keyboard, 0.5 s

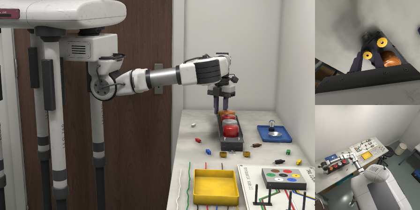R 272 476 1815, 0 100 -2, 79 -1 -61, 30. Base. Camera 1389, 0 24 97, 100 0 0

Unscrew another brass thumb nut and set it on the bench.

> d1 r1 e64 l1
